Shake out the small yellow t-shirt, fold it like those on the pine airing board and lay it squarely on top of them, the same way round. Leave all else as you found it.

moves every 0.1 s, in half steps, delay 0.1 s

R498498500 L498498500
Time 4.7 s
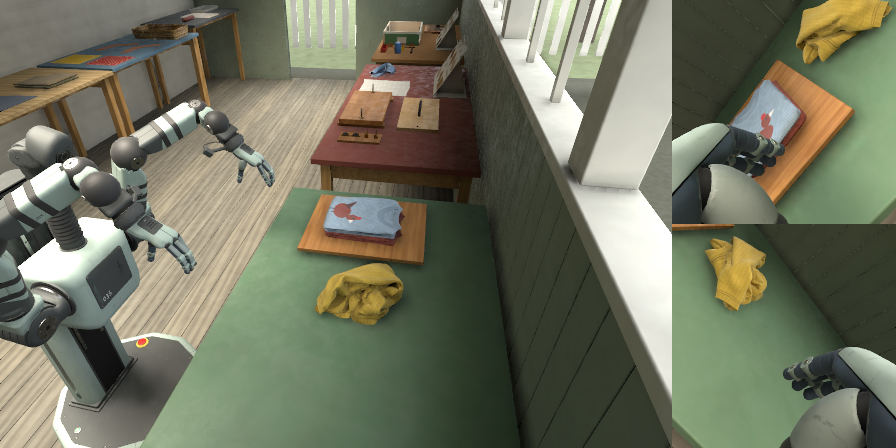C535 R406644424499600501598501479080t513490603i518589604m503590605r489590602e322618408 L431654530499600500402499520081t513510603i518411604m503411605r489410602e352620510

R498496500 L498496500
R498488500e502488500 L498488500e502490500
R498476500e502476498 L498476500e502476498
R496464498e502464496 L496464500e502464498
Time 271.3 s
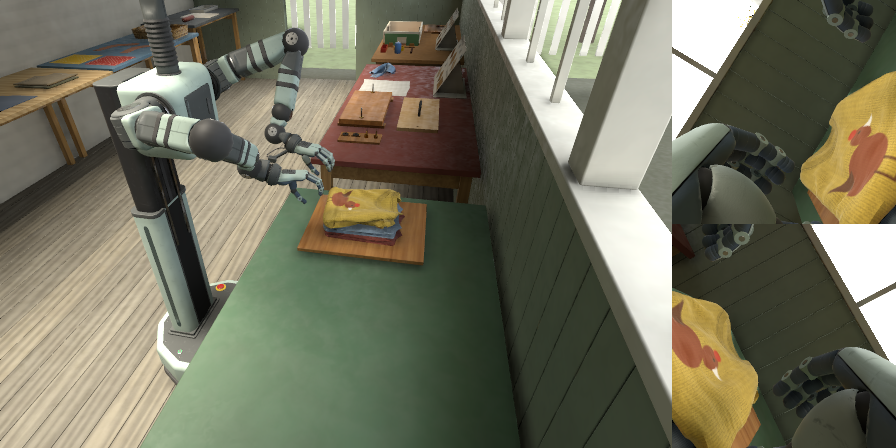C535 R476660517550586489586452516043t512511604i518567605m503567605r490568602e428588458 L483660558549586489423549541043t512488604i518433605m504433605r490432602e460572610

R504482498501500506500e464580459 L502486498501502508500e489586614
R504482498503500506500e474582479 L501484494501502508500e483600592
R503480492503500508500e481576492 L511480505501500506500e477598571
R504476483503500510500e490560505 L518474516503498508500e482574540
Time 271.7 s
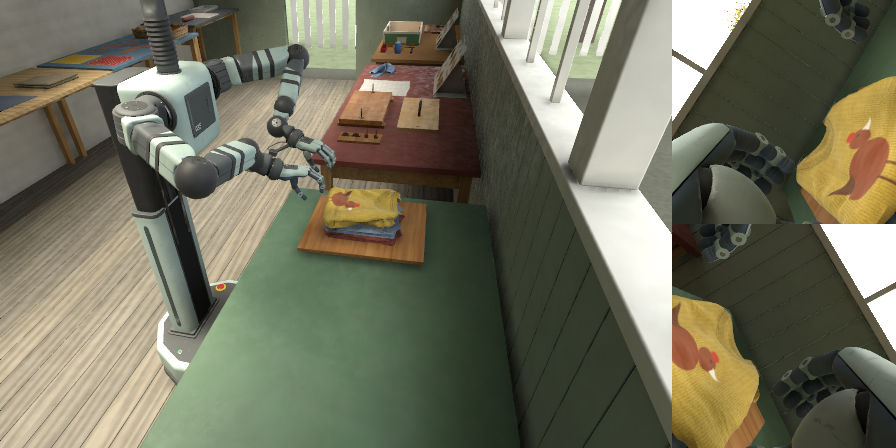C535 R476657516544589490589457516043t512511604i518567605m503567605r490568602e419606448 L484657558544589489421544543043t512488604i518433605m504433605r490432602e458589636

R506474479501500512500e505522512 L518470518503498512500e495526509
R508472479501502514500e515480509 L520470516503498514500
R510468477502502516500e512452499 L522468514506500516500
R511466475502500518500e503440486 L524468516506500518500
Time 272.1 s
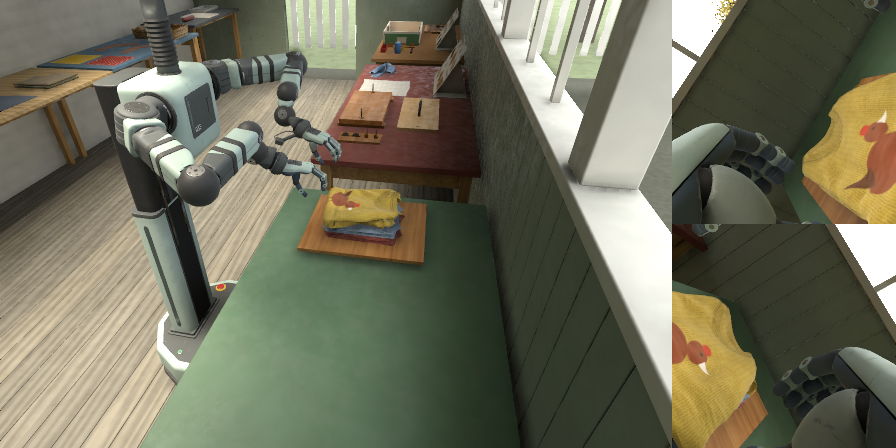C535 R478652512535593492593466515043t512511604i518567605m503567605r490568602e419611449 L488652562535593492416535542043t512488604i518433605m504433605r490432602e456597641

R513468473504500518500e491442487 L528468517506500518500
R515468472504500518500e490446485 L530466517506500518500
R519468470504500520500e491452489 L534468517504500518500
R516474476503500514500e489466493 L526476513503500514500
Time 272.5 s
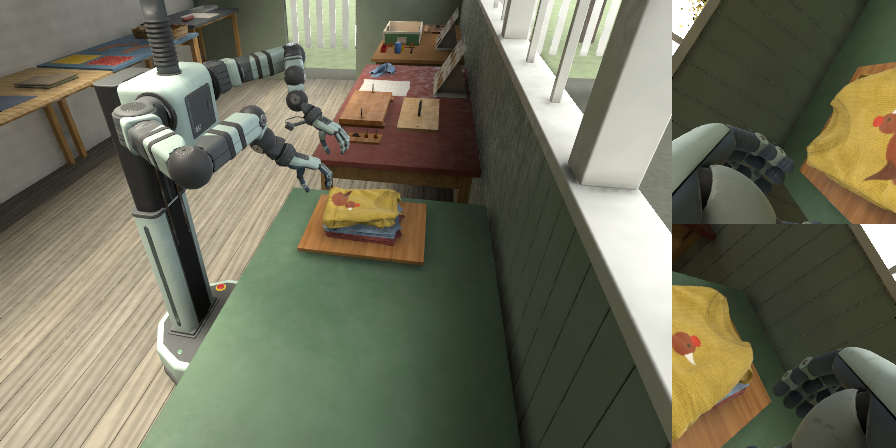C535 R481646506522597495597479514043t512511604i518567605m503567605r490568602e418599446 L494645566522598495413522543043t512488604i518433605m504433605r490432602e454590643

R507486489501500506500e494482499 L511488507
hold
hold
hold
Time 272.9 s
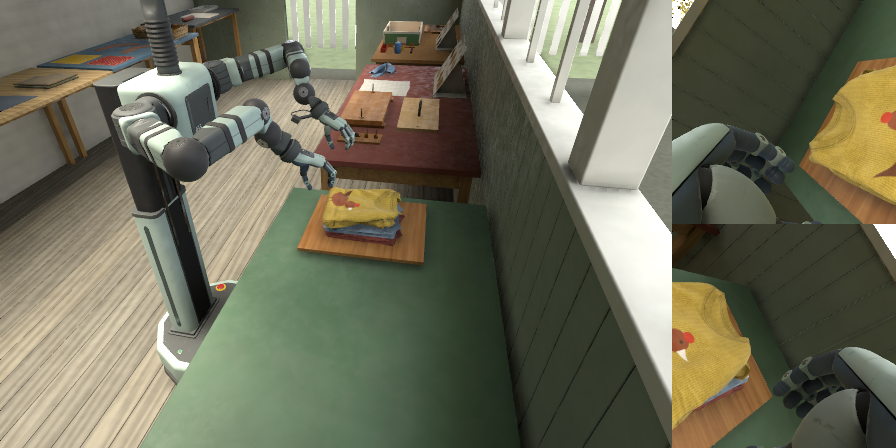C535 R483643503517598496598484514043t512511604i518567605m503567605r490568602e417594445 L497643567517598496412517544043t512488604i518433605m504433605r490432602e453588644

hold
hold
hold
L498498498
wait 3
L508506501500498502500t500503500i500497500m500497500r500497500
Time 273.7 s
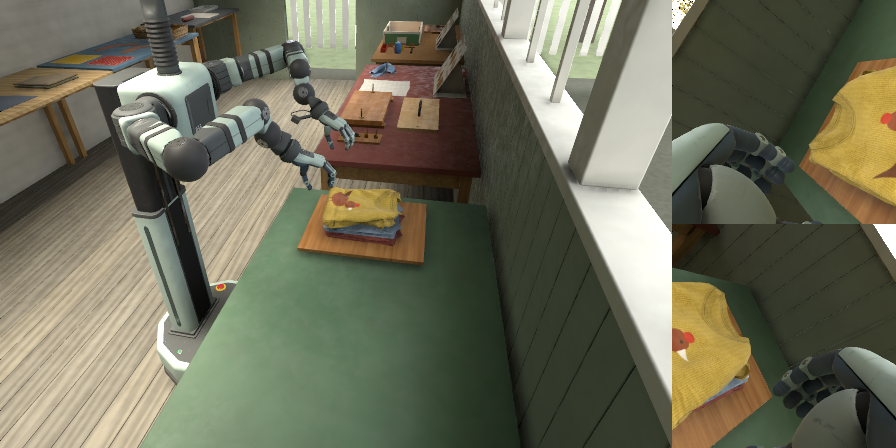C535 R483643503517598496598484514043t512511604i518567605m503567605r490568602e417594445 L497643567517598496412517544043t512488604i518433605m504433605r490432602e453587644

L520514502498496502500t500507500i500494500m500493500r500493500
L528520501498494504500t500510500i500491500m500490500r500490500
L534524503500492504500t501512500i500489500m500489500r500489500
L539528504500490504500t501512500i500490500m500489500r500490500
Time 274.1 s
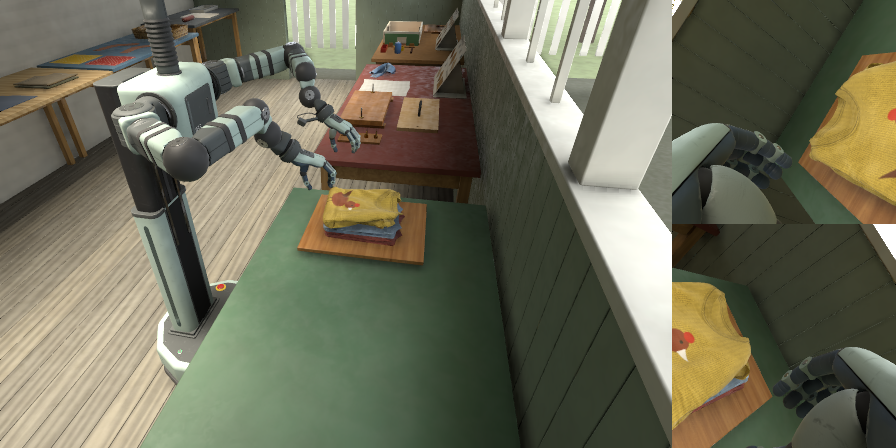C535 R483643503517598496598484514043t512511604i518567605m503567605r490568602e417594445 L502647567515599496410515541058t512496604i518426605m504425605r490424602e454589643

L540532502500490504500t500510500m500491500r500492500
L540536502500490504500i500495500r500494500
L542538502498488504500t500502500i500496500r500497500
L544540500499488506500
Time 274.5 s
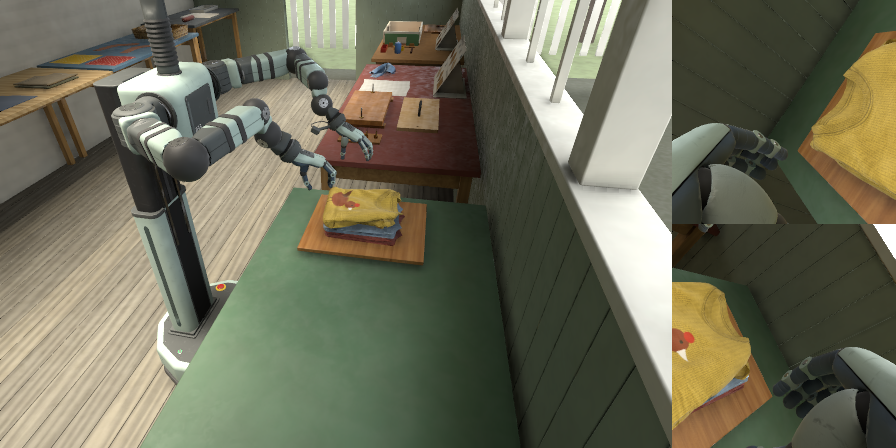C535 R483643503517598496598484514043t512511604i518567605m503567605r490568602e417594445 L511654568512599498406512533079t512507604i518416605m504415605r490414602e457592639

L544544496501488506500e516528462
L542546494501488506500
L539546492501488506500
L539544492500488504500
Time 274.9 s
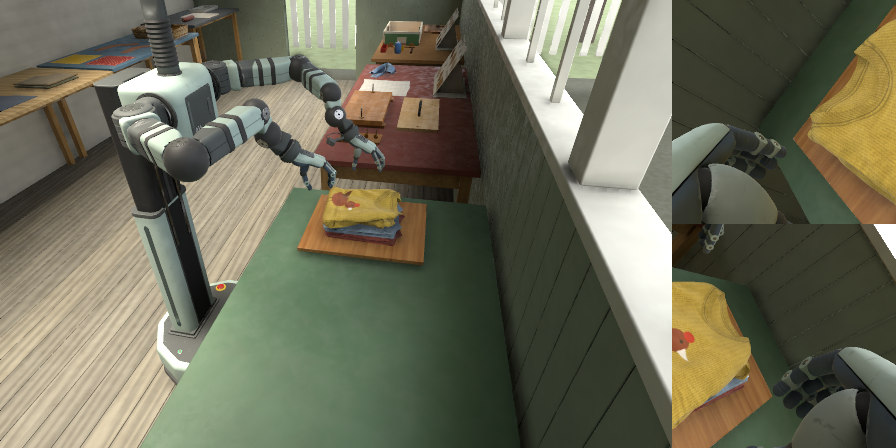C535 R483643503517598496598484514043t512511604i518567605m503567605r490568602e417594445 L521664567506600498403507525080t513507604i518414605m504414605r489414602e460597632

L537544492500488504500
L533542493501488506500
L527542493501488506500
L518540496500490504500
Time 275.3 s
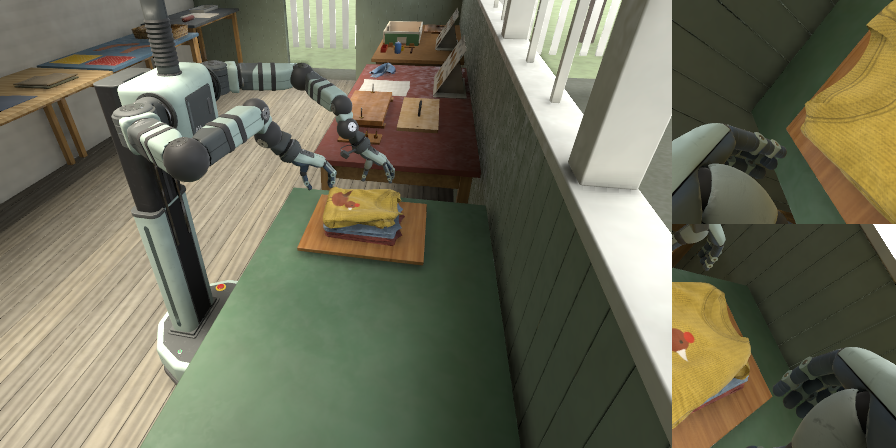C535 R483643503517598496598484514043t512511604i518567605m503567605r490568602e417594445 L529674565502600499401502516080t513507604i518414605m504414605r489414602e463602622

L510540497500492502500
L502538498
L498536498500498500500
L498522498
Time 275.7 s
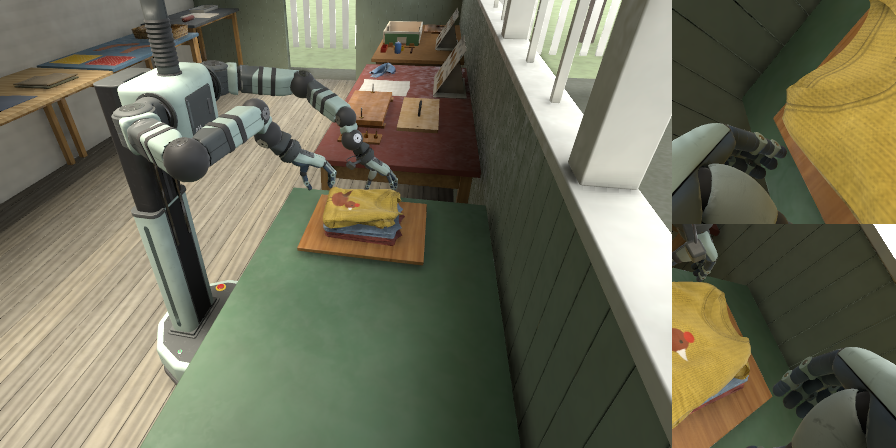C535 R483643503517598496598484514043t512511604i518567605m503567605r490568602e417594445 L531683565500600500401500511080t513507604i518414605m504414605r489414602e464606615

hold
hold
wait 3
L498496502
hold
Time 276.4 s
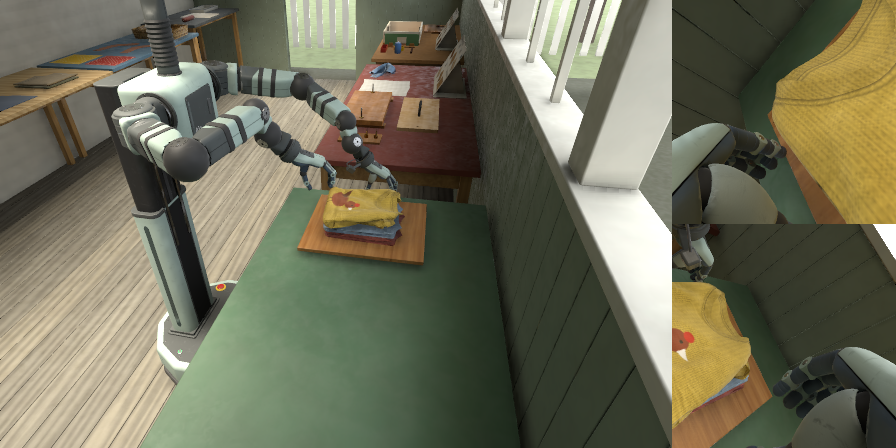C535 R483643503517598496598484514043t512511604i518567605m503567605r490568602e417594445 L531685564500600500401500511080t513507604i518414605m504414605r489414602e464608614

hold
hold
L496498498
L495498494
L495498490
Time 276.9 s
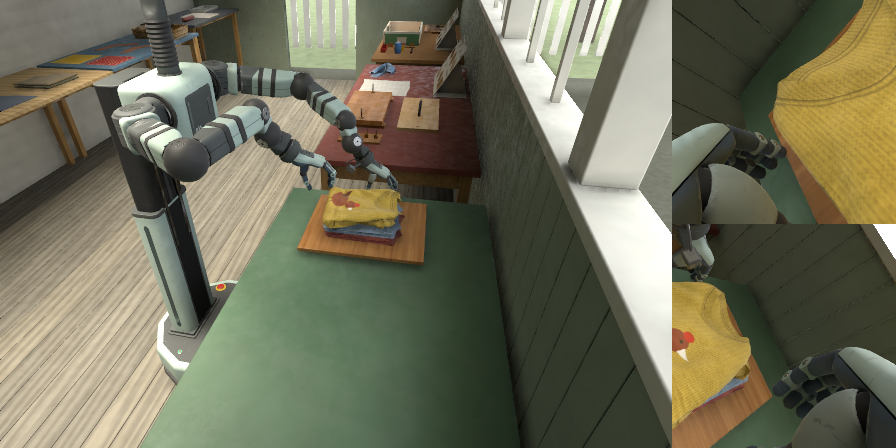C535 R483643503517598496598484514043t512511604i518567605m503567605r490568602e417594445 L531685564500600500401500511080t513507604i518414605m504414605r489414602e464608614

L495498490
L495498488e499510488
L495498488
L495500488
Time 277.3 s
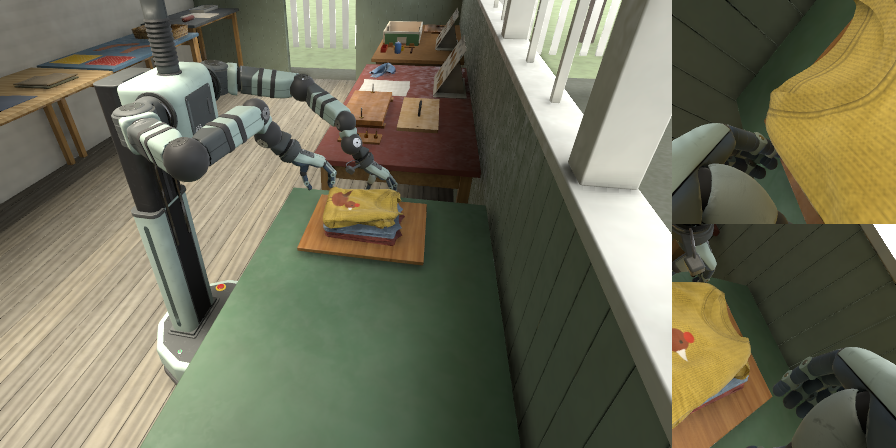C535 R483643503517598496598483514043t512511604i518567605m503567605r490568602e417593445 L531685561500600500401500511080t513507604i518414605m504414605r489414602e464608613

L495500486
L495498486
L493498487
L495498488
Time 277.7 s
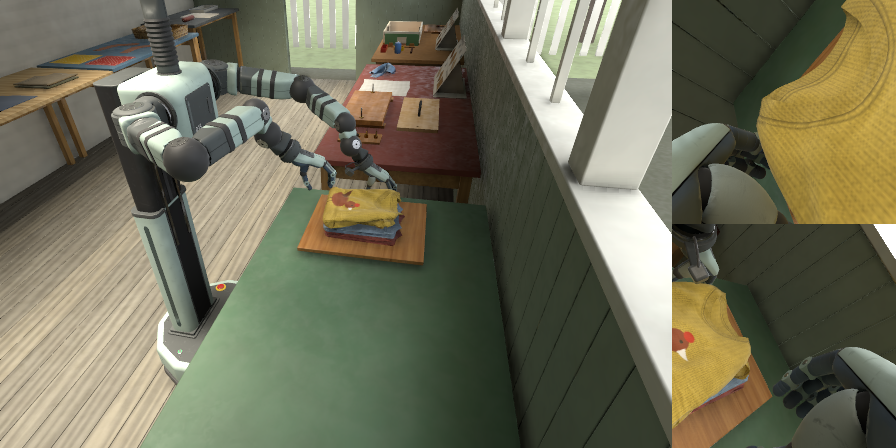C535 R483643503517598496598484514043t512511604i518567605m503567605r490568602e417593445 L530685559500600500401500511080t513507604i518414605m504414605r489414602e464609610

L495498490
L495498492
L495498492i500501500
hold
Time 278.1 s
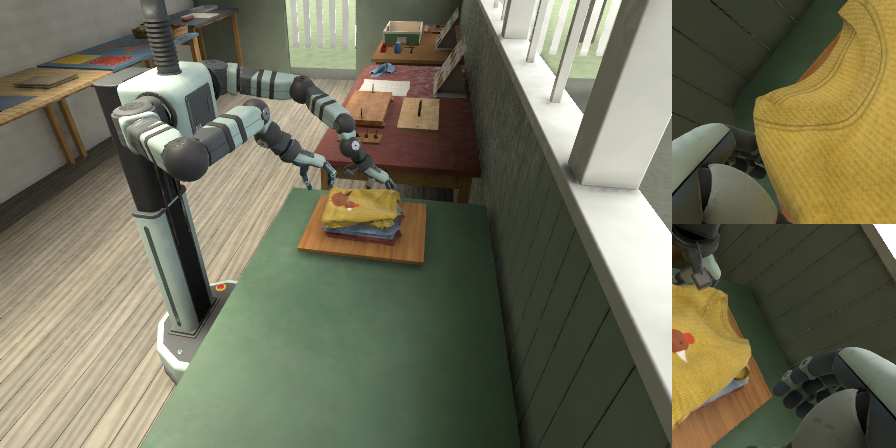C535 R483643503517598496598484514043t512511604i518567605m503567605r490568602e417593445 L529685556500600500401500511080t513507604i517414605m504414605r489414602e464609608

hold
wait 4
L502500520
L506500538
L507498546
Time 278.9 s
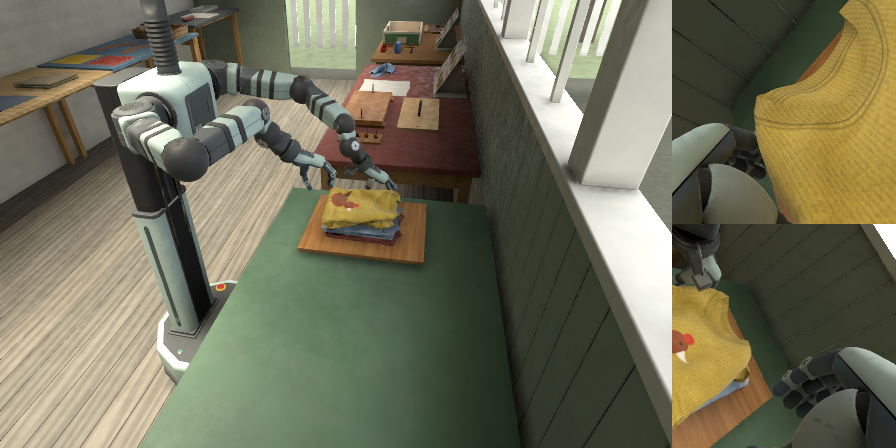C535 R483643503517598496598484514043t512511604i518567605m503567605r490568602e417593445 L530685557500600500401500511080t513507604i517415605m504414605r489414602e464609609

L504498544
L502496538500506498500
L497490530500512498500
L493478527500514496500
